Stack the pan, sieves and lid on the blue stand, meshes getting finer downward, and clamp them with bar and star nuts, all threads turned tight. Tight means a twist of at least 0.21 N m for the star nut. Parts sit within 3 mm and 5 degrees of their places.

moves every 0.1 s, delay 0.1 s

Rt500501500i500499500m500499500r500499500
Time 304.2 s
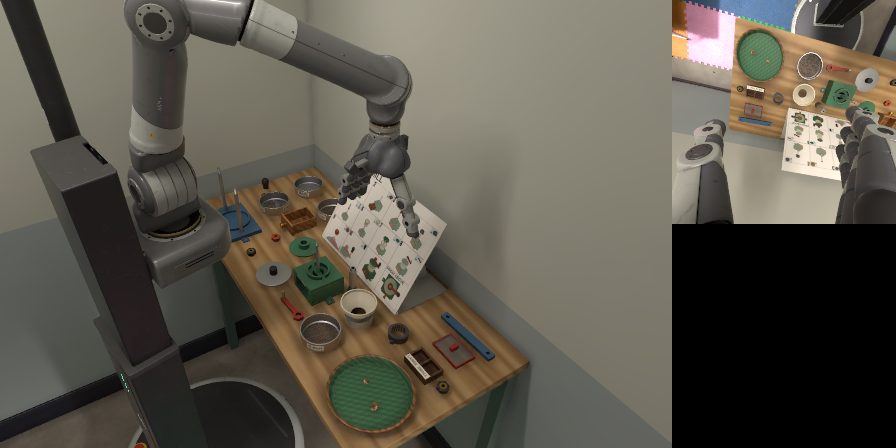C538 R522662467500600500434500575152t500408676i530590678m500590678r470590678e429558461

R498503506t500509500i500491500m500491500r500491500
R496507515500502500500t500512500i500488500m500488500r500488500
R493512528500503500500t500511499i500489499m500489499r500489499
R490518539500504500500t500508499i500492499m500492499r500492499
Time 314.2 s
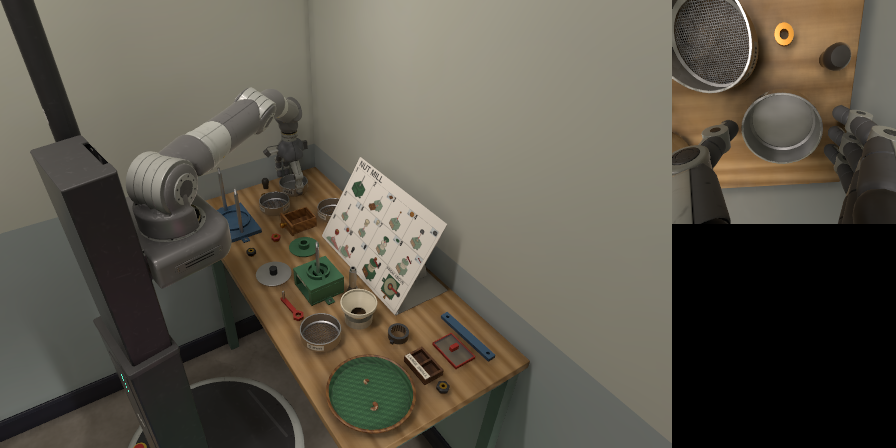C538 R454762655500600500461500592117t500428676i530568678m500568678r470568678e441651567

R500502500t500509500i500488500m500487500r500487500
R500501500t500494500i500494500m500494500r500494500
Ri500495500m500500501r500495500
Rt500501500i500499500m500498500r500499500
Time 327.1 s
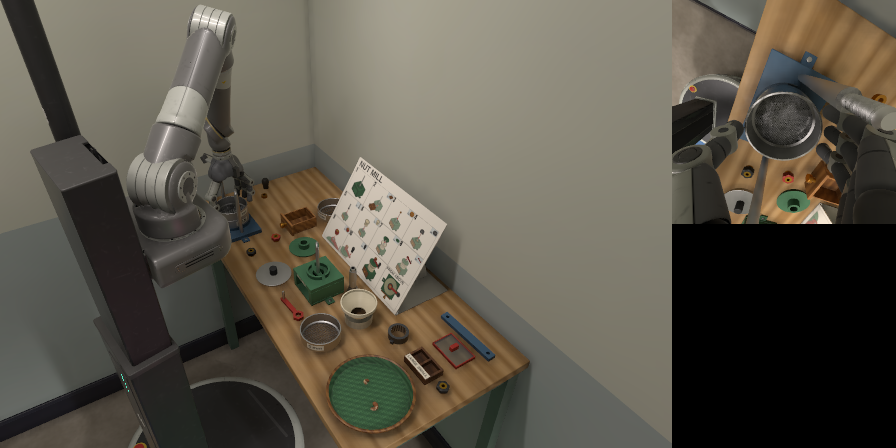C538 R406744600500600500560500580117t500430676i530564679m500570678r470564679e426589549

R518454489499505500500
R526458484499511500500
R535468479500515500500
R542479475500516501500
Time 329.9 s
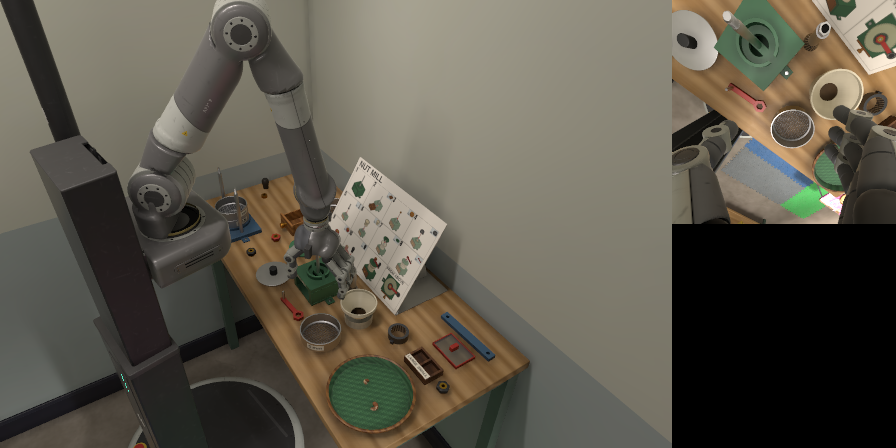C538 R486735483500600500593500462125t500425675i530573678m500573677r470573678e462572474

R500536472499509500500
R500534483
R501525493
R500515498
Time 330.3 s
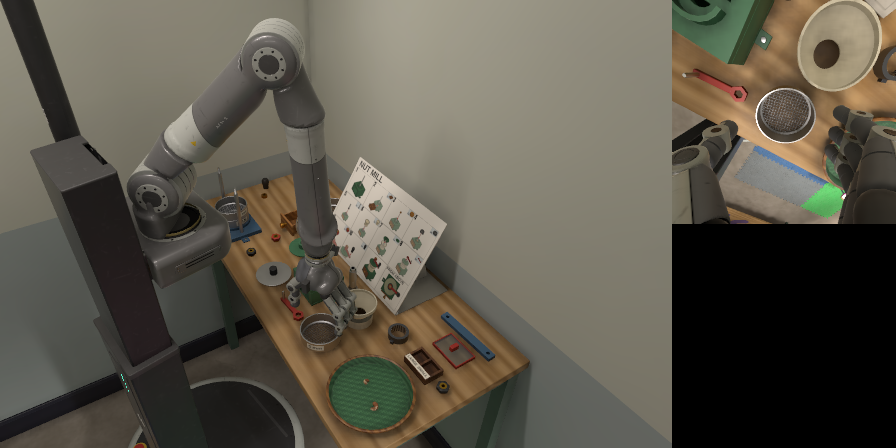C538 R486750472499600500588501452125t500425675i530573678m500573677r470573678e475584471

R500508500
R500504501
R500502500
hold
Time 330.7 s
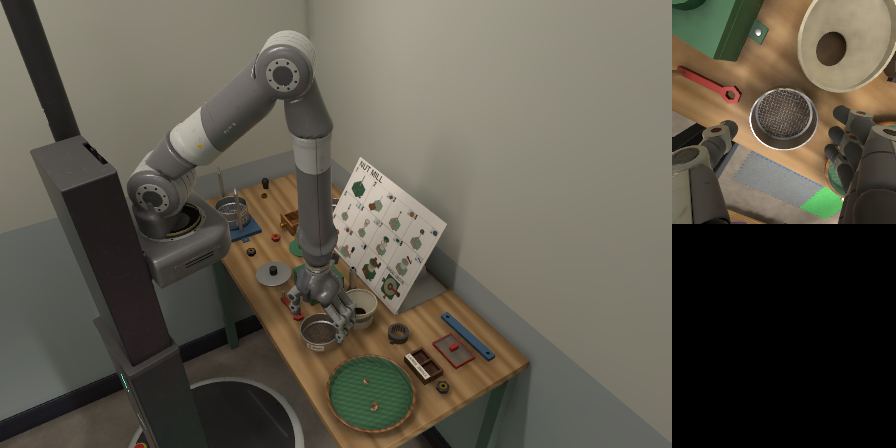C538 R486754472500600500588500452125t500425675i530573678m500573677r470573678e477586472

R500500500500501500500
hold
R500501500
R499509500
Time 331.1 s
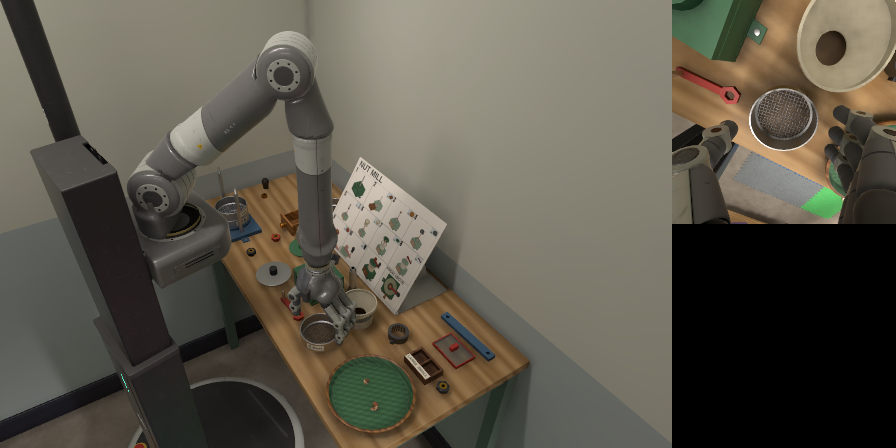C538 R486754472500600500587500451125t500425675i530573678m500573677r470573678e477586472

R499516500
R500517500
R500514500t500508500i500496500m500494500r500496500
R500510500t500516500i500488500m500486500r500488500
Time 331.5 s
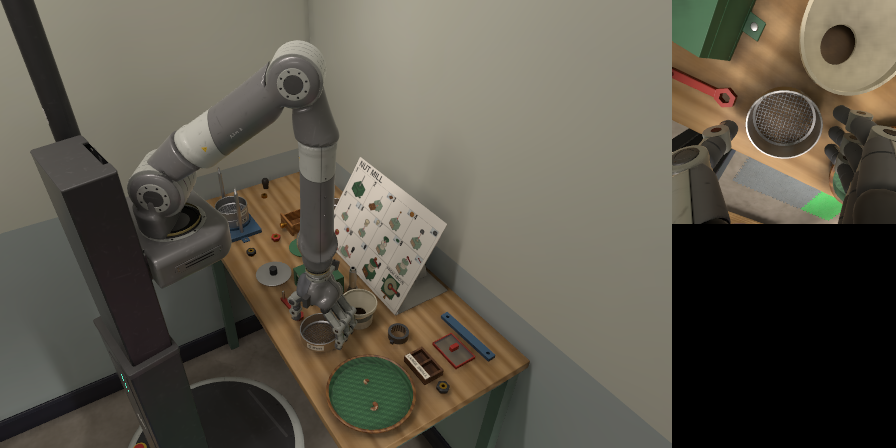C538 R486760471499600500587501451125t500425675i530573678m500573677r470573678e482593473

R500505500t500514500i500488500m500486500r500488500
R500502500t500508500i500488500m500488500r500488500
Rt500495501i500501500m500497501r500501500
Rt500499501i500501500m500495501r500501500
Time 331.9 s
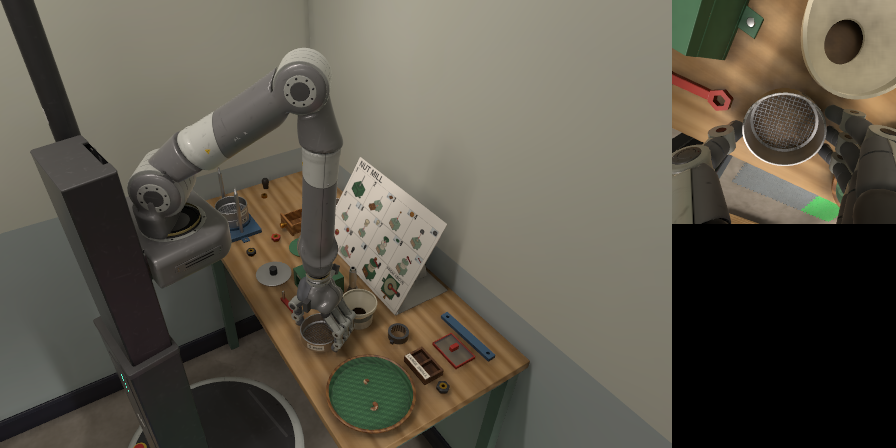C538 R486762471500600500587500451105t500435675i530560678m500563677r470559678e483594474

Rt500506501i500499500m500493501r500499500
Rt500510501
Rt500514500i500492500m500489500r500492500
R500498500t500513500i500493500m500487500r500492500
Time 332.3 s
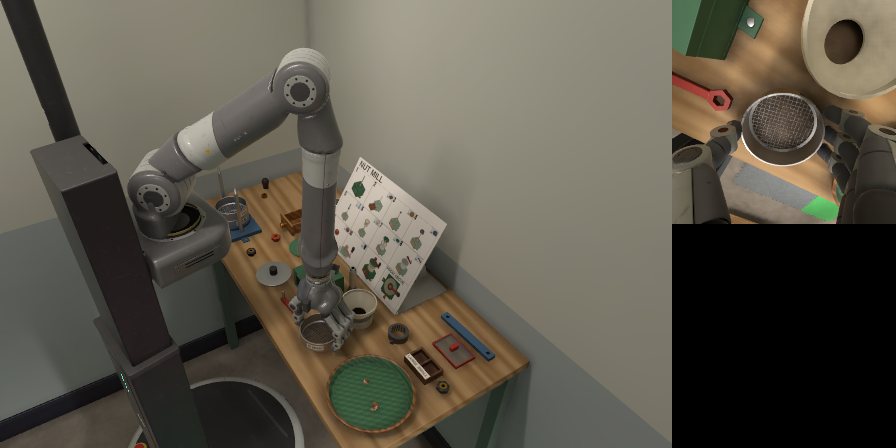C538 R486762471500600500587500451105t500434676i530559678m500562678r470559678e483594474

R500490500500499500500i500494500m500486500
R500479500t500512500i500495500m500484500r500495500
R499464500500497500500i500496500
R500452500500496500500
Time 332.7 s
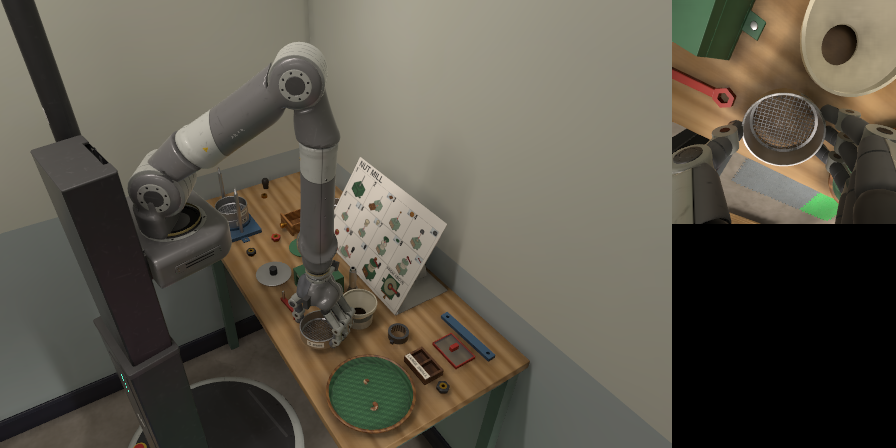C538 R486756471500600500588500453104t500435676i530555678m500562678r470555678e476585472

R500447500500495500500
R499446500500495500500
R500447501500495500500
R500449505500494501500e445470491
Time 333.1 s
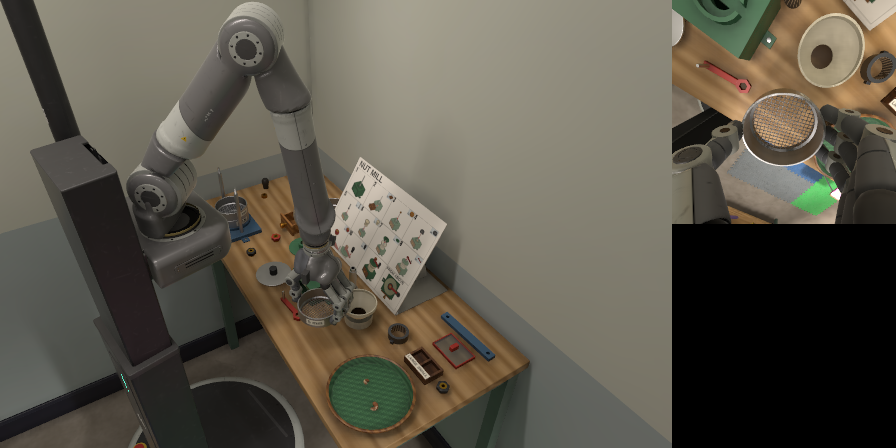C538 R486732471501600500591499459104t500435676i530555678m500562678r470555678e453567468

R500456516501494501500e454478500
R500465529501495501500e466484511
R500478543500495501500e481491516
R499488551500495501500
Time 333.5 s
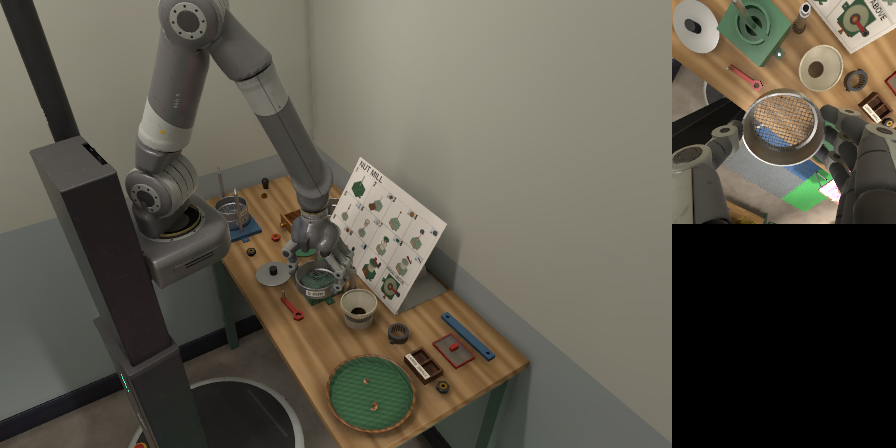C538 R485715481501600500594499467104t500435676i530555678m500562678r470555678e437559472

R498494554501495500500
R497495554501495500500
R495495554501495500500
R494495554501495500500
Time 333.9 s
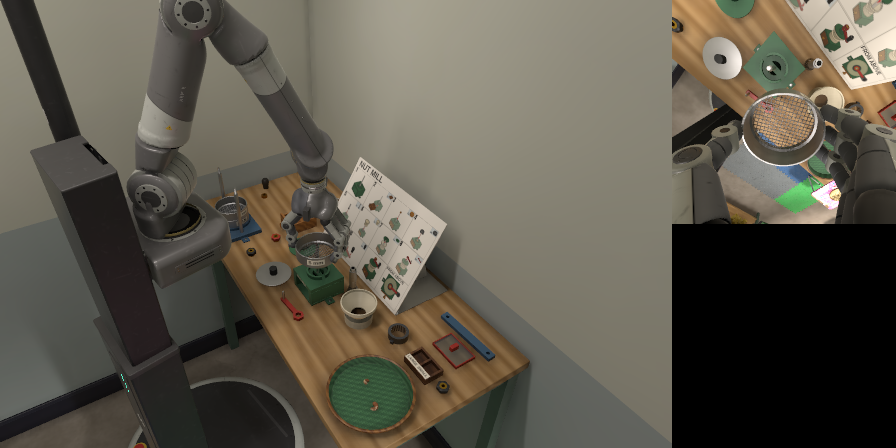C538 R484712504500600499597500474104t500435676i530555678m500562678r470555678e437559480

R492495553501495500500
R490495552500496500500
R487496552500495500500
R484495552501495501500
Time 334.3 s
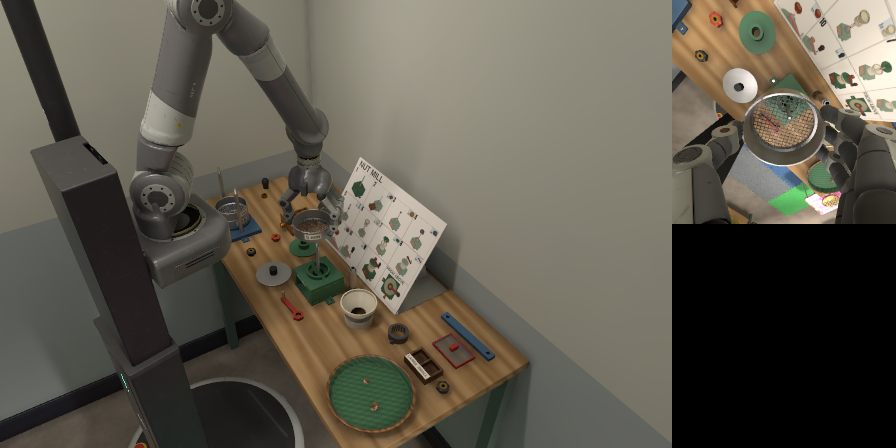C538 R479710527500600499598499481104t500435676i530555678m500562678r470555678e438560488

R482494550501495500500
R478495548501495500500
R474495547501495500500e503504516
R472494546501494500500
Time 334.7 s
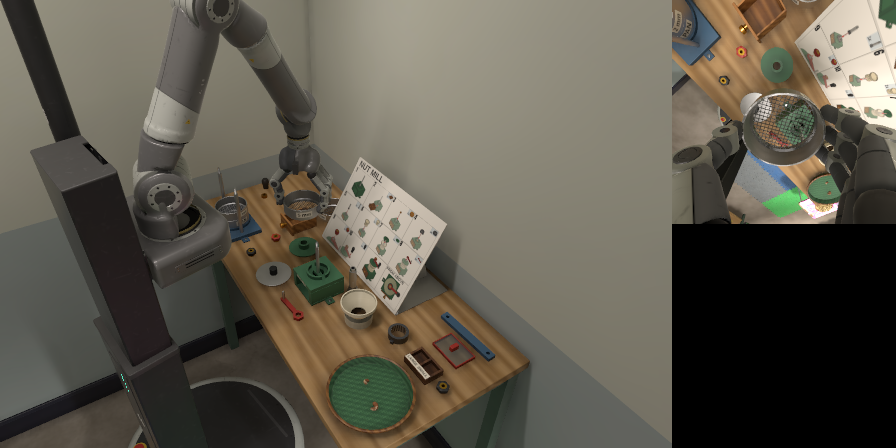C538 R470708549500600499599500489104t500435676i530555678m500562678r470555678e439562496

R469495542501495501500
R465495540500495501500
R463494539500495500500
R461495537501495500500
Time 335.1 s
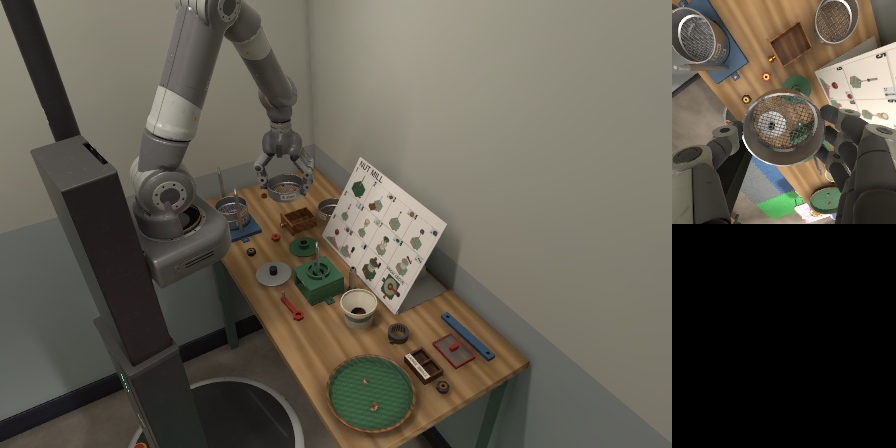C538 R455705567500600499600500497104t500435676i530555678m500562678r470555678e437563504

R459495534501495500500
R458495533501495500500
R457495531501495501500
R456495530500495501500e495506518
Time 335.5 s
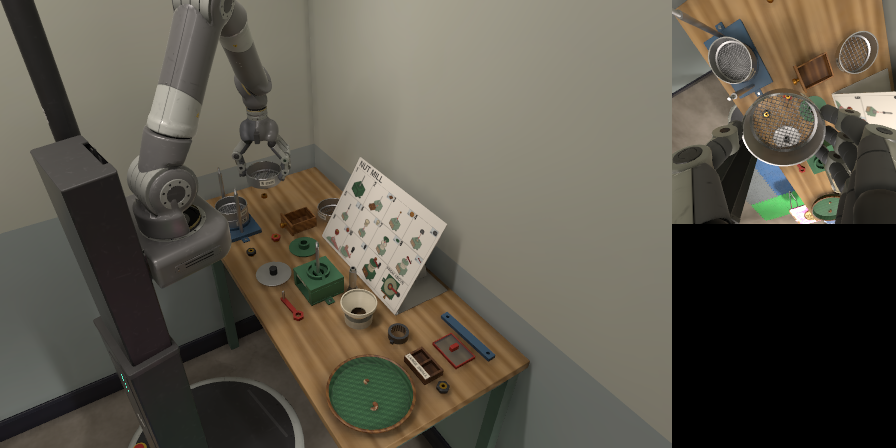C538 R437703582500600500600500504104t500435676i530555678m500562678r470555678e433565513

R455495529500495500500e494507519
R455497527500495500500
R457503525501495500500
R462512522501495501500
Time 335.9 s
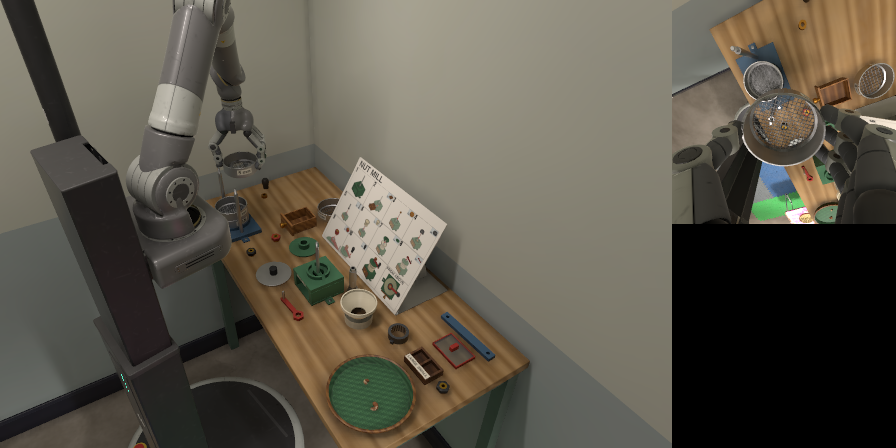C538 R417702594500600500599500512104t500435676i530555678m500562678r470555678e429569522

R474526515501495501500
R486540509500494500500
R494549503500494500500
R499551500501495500500e507526529
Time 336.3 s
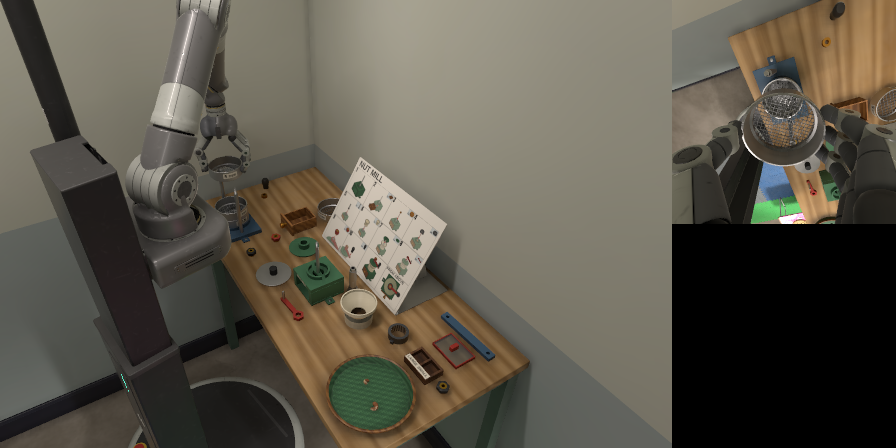C538 R406716600500600499598500520104t500435676i530555678m500562678r470555678e429578536

R501546499501496500500
R501538499501497501500
R501525499501498500500
R501514499501498500500
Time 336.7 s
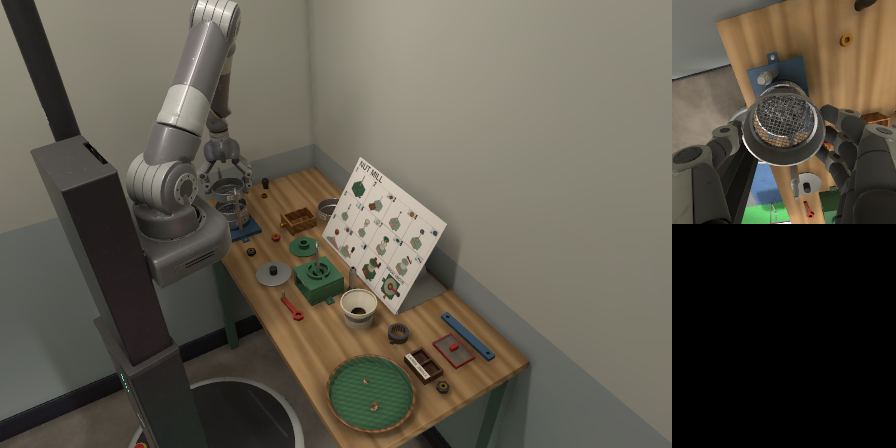C538 R406735600500600499597500526104t500435676i530555678m500562678r470555678e430587546

R500507499
R501504499
hold
R500500500
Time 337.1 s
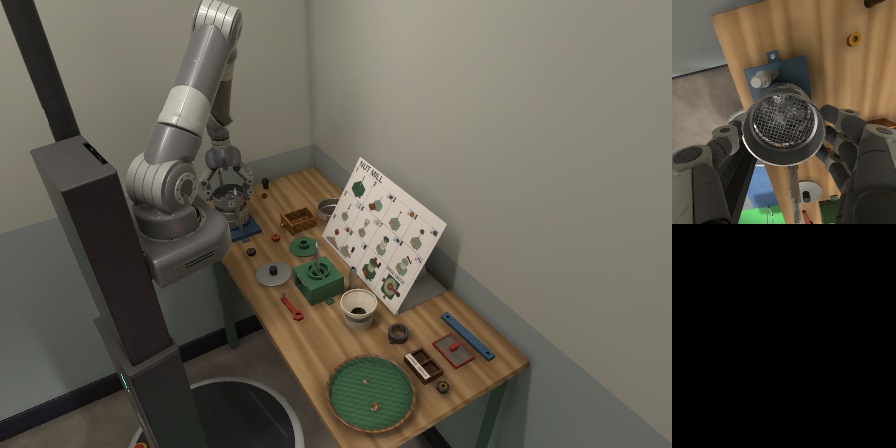C538 R406738600500600500596500527104t500435676i530555678m500562678r470555678e430589547

hold
hold
R500502499
R500505499
R500508499
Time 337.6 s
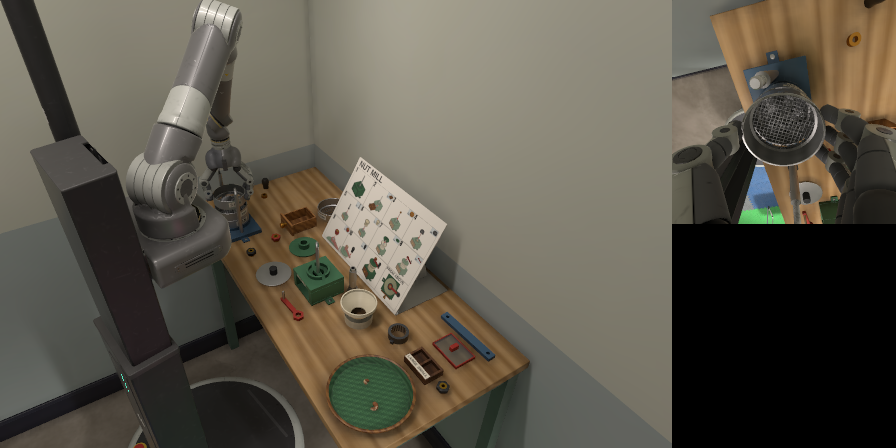C538 R406739600500600500596500527104t500435676i530555678m500562678r470555678e430589547

R500509500
R500508500
R500505500
hold
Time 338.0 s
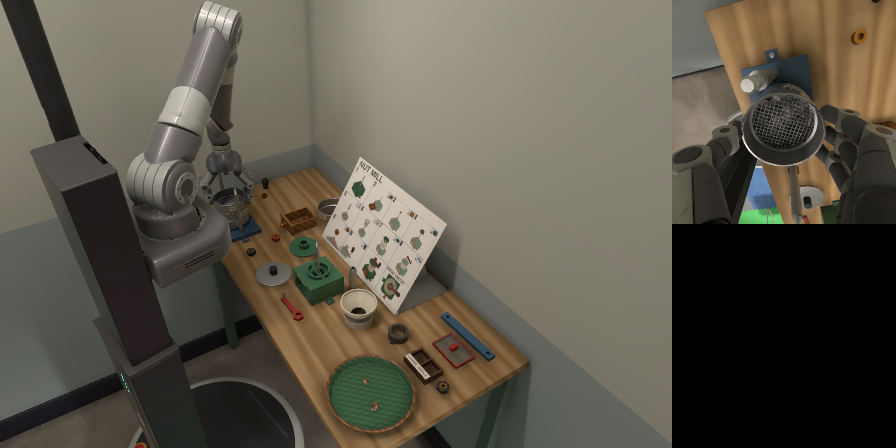C538 R406742600500600500596500527104t500435676i530555678m500562678r470555678e429591549

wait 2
Rt500507500i500498500m500493500r500498500
Rt500499500i500499500m500500501r500499500
Rt500499500i500502500m500502500r500502500
R500497500t500498500i500503500m500503500r500503500
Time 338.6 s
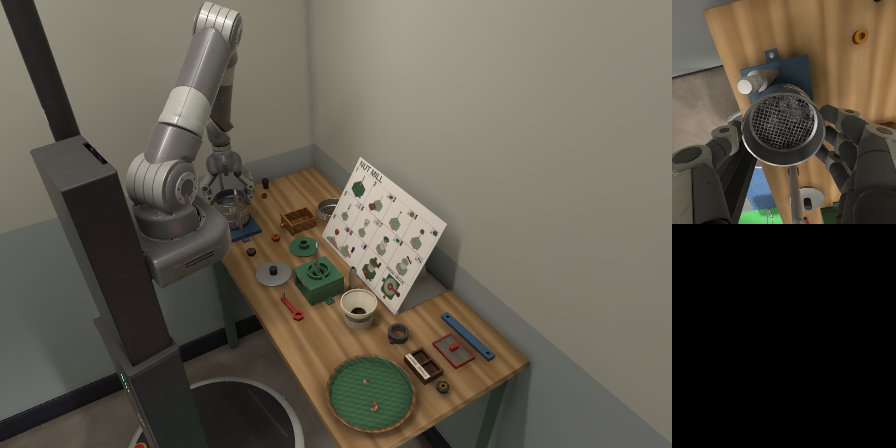C538 R406743600500600500596500527106t500433676i530555678m500563678r470555678e429591549

R502490501500497500500t500497500i500505500m500504500r500505500
R505482502500494500500t500493500i500511500m500507500r500511500
R515476508500488500500t500487500i500515500m500510500r500515500
R527476514499482500500t500493500m500506500
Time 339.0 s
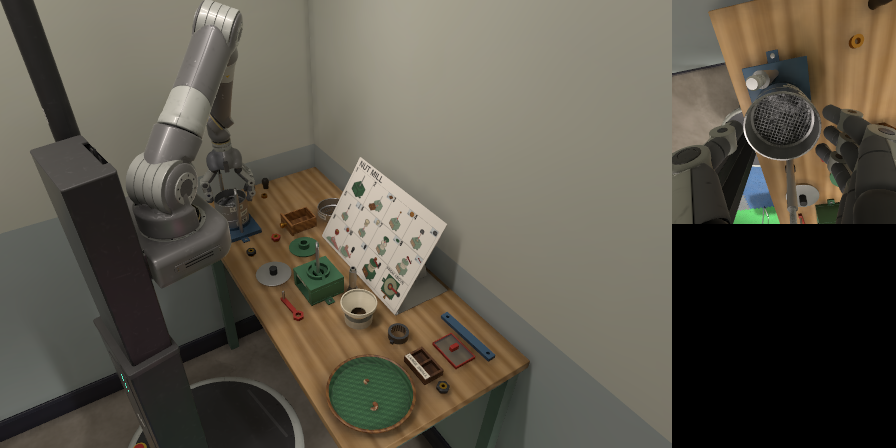C538 R408737600500600500594500534117t500429676i530564678m500569678r470564678e432588545

R539485520499478500500t500498500
R546496522500476500500e533516496
R550504518500477500500
R553508512500478500500
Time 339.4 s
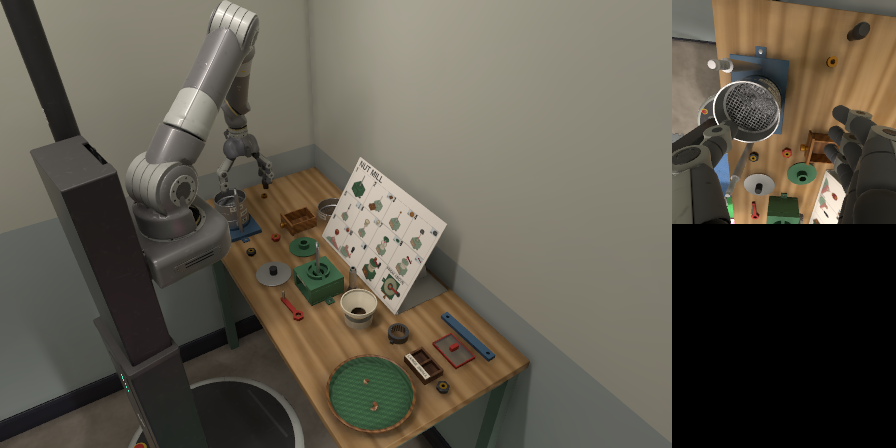C538 R425732609500600500578500563125t500425676i530572678m500573678r470572678e446593543

R553510507500480500500
R553511504500482500500
R552513502501483500500
R552513500501484499500
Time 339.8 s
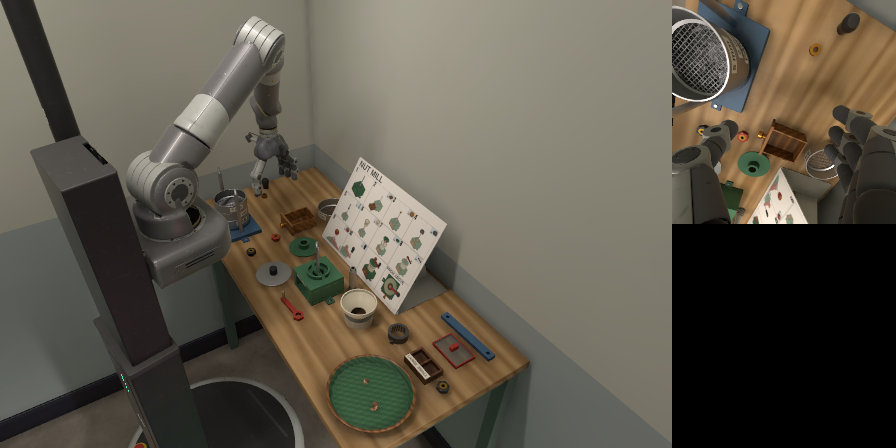C538 R448737613500600500555501583125t500425676i530573678m500573678r470573678e458602540

R552513498500485499500
R552514498500486500500e526523491
R552516498500486500500e526525490
R552517498501486499500
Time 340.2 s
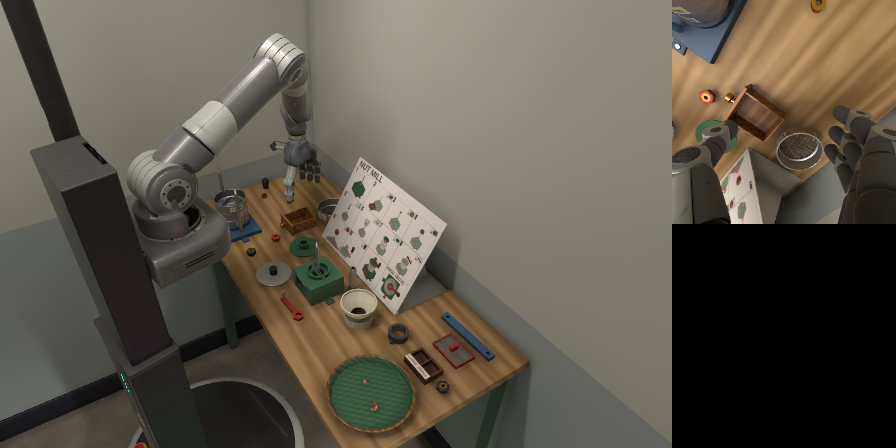C538 R471743613499600500535501594125t500425676i530573678m500573678r470573678e470612537

R546517498501491499500
R539517498
R526515499
R515512499
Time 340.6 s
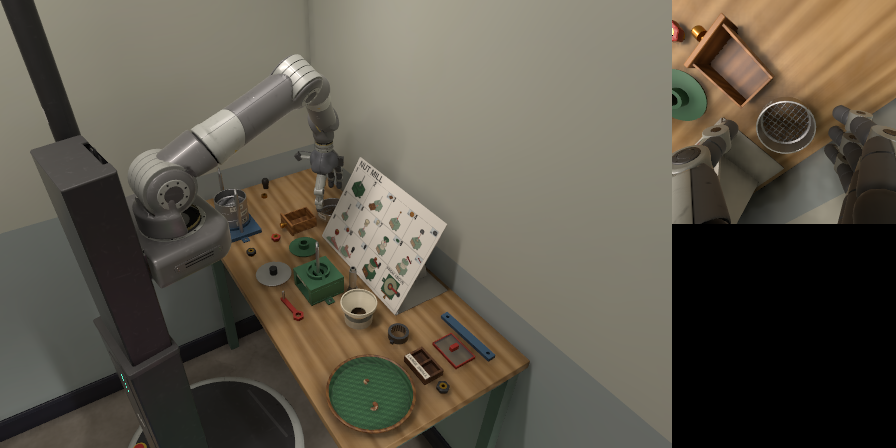C538 R490751612500600500525500597125t500425676i530573678m500573678r470573678e476622536

R506507499
R503504500
R501502500
hold
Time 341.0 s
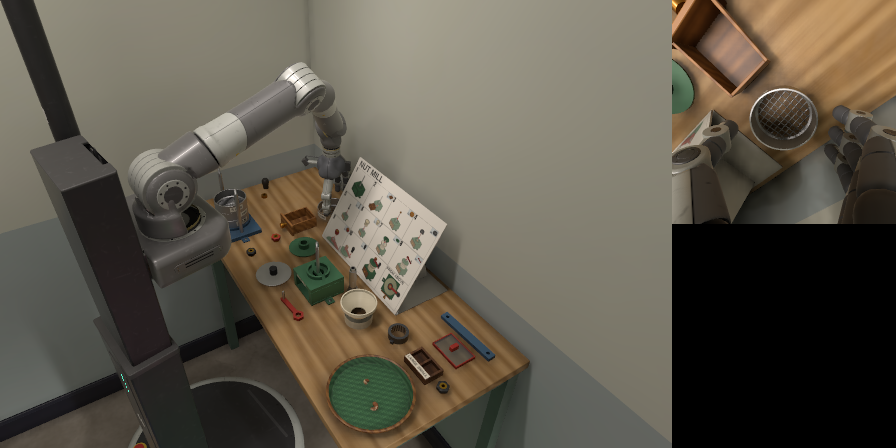C538 R493754612500600500525500597125t500425676i530573678m500573678r470573678e476624536

hold
hold
R499509500
R499517500
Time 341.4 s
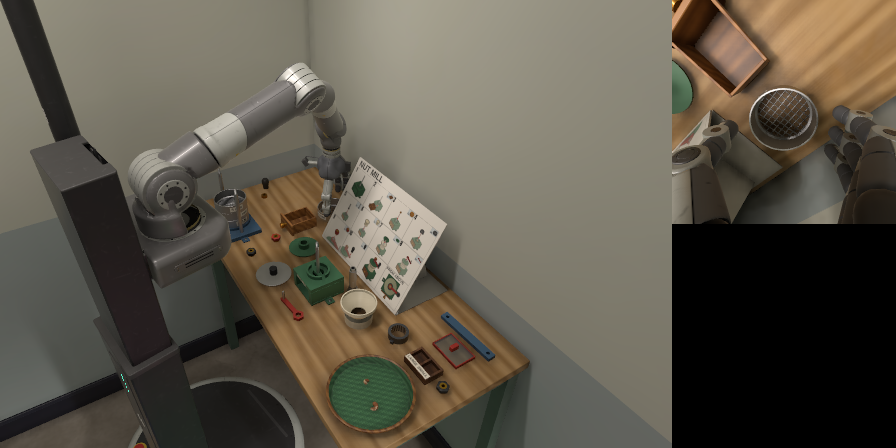C538 R493754612500600500525499597125t500425676i530573678m500573678r470573678e476624536

R499519500
R500514500500499500500t500505500i500496500m500496500r500496500
R500509499t500512500i500488500m500488500r500488500
R500505500500500500500t500512500i500488500r500488500
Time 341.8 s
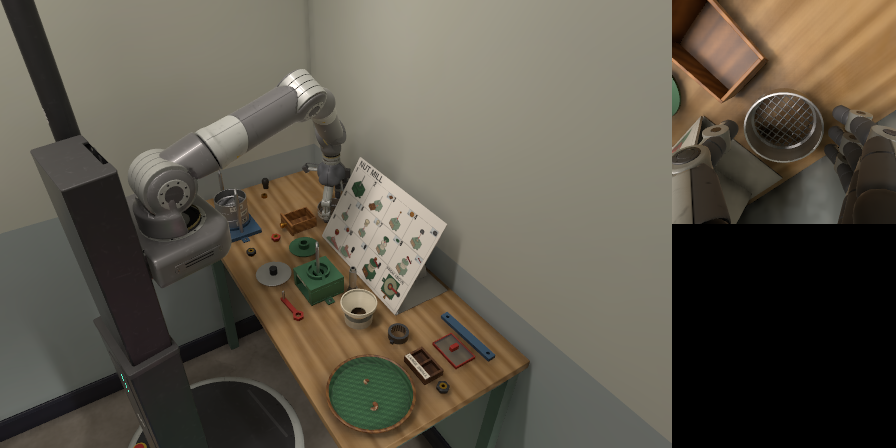C538 R493761612500600500524500597121t500427676i530571678m500571678r470571678e476629538

Ri500488500m500488500r500488500
Rt500498500i500495500m500501500r500495500
Rt500493500i500495500r500495500
Rt500498500i500499500m500498500r500499500
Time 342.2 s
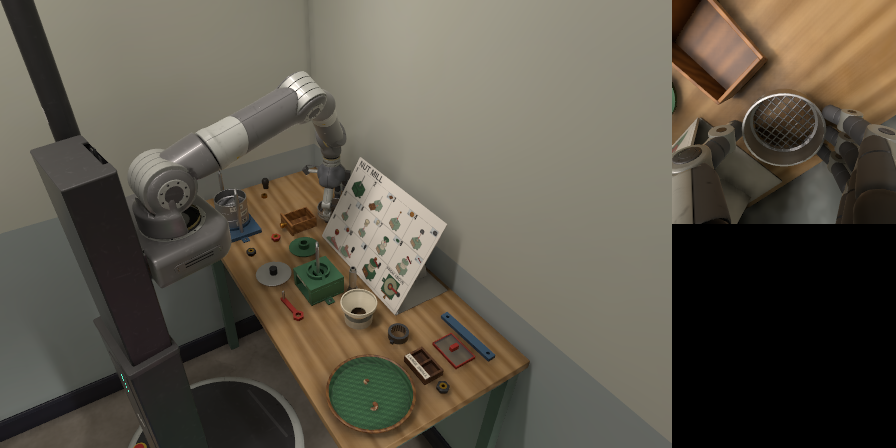C538 R493762612500600500524500597110t500431676i530558678m500565678r470558678e476630538

Rt500507500i500495500m500493500r500495500
Rt500515500i500493500m500490500r500493500
Rt500515500i500493500m500490500r500493500
Rt500514500i500493500m500488500r500492500
Ri500493500
hold
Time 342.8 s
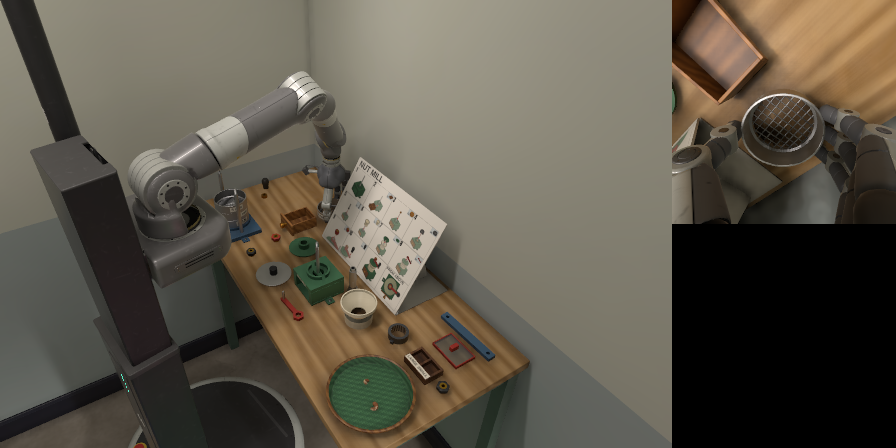C538 R493762612500600500524500597105t500434676i530554678m500562678r470554678e476629538

hold
R499489500
R497477500500501500500
R490464500500504500500e496472492
R480458499500508500500e492465492
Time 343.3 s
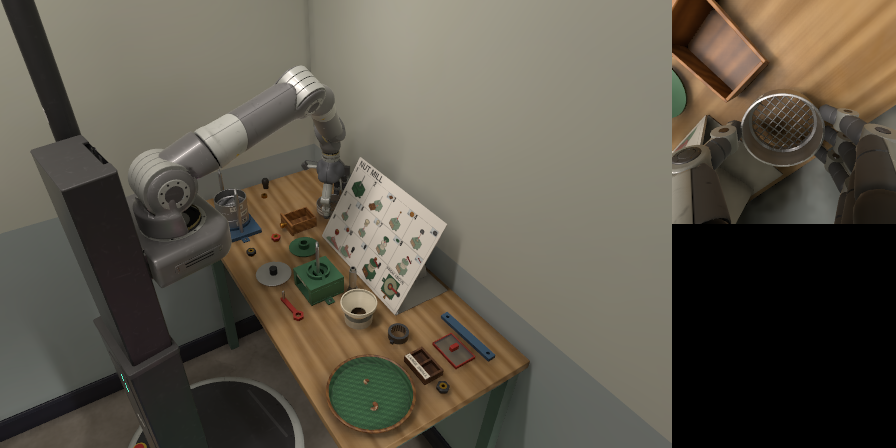C538 R490753612500600500527500596105t500434676i530553678m500562678r470554678e475622536

R470457499500513500500e486461495
R462462498499516500500e482462497
R456468498499516500500
R452473498500515501500
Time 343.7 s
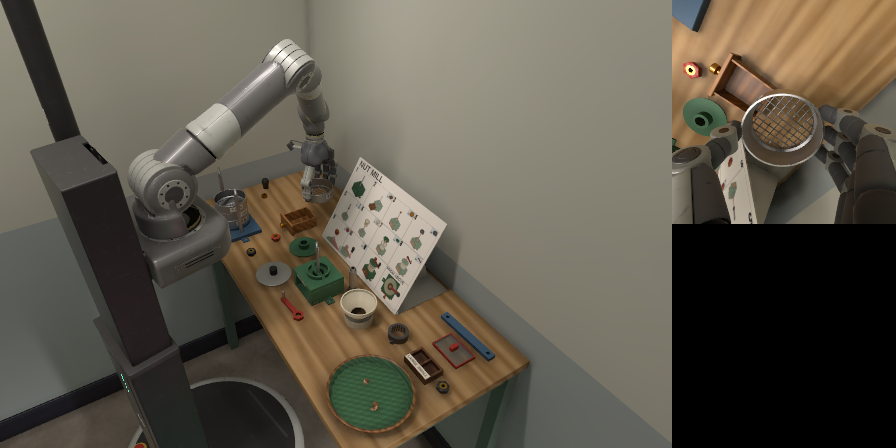C538 R475737611501600500547499588105t500434676i530553678m500562678r470554678e468605534

R450477498500515501500
R449480498499515501500
R448481498499514500500
R448481498500514500500
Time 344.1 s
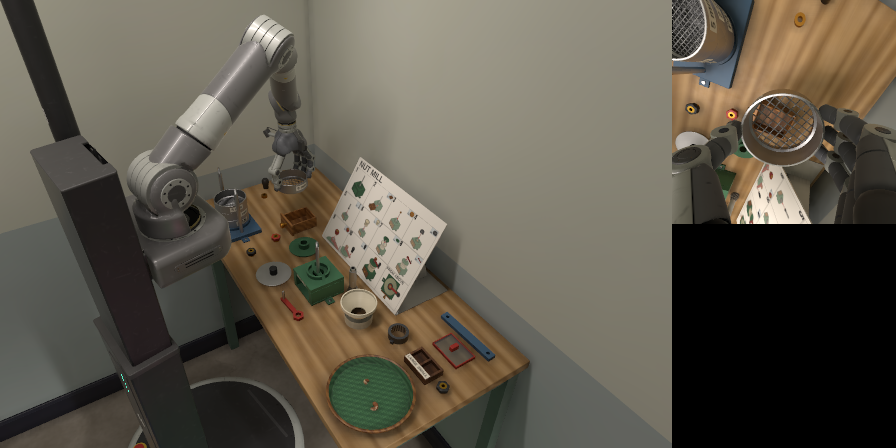C538 R453728610501600500566500575105t500434676i530553678m500562678r470554678e456593535

R448481497500513501500e476481501
R449482496500511501500e477484500
R449483495499512501500e475484501
R449484494499514500500e473484501
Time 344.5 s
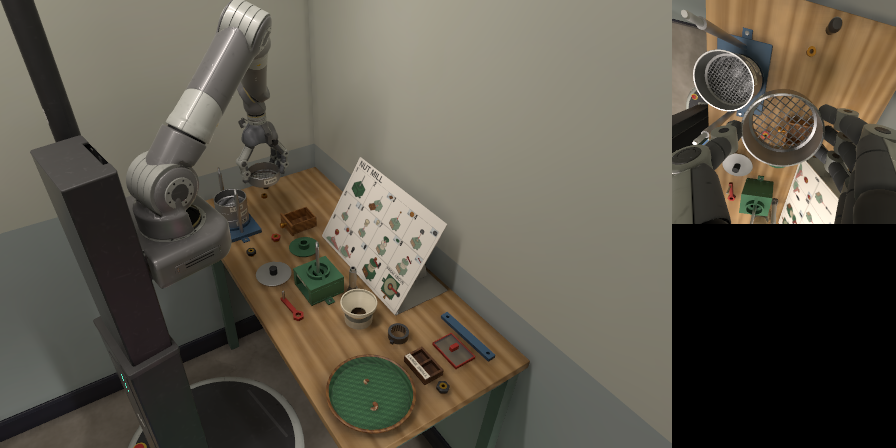C538 R430720608500600500579500561105t500434676i530553678m500562678r470554678e445585535

R452486492500516500500
R457491489500517501500
R466502487500512501500
R474515488500506500500
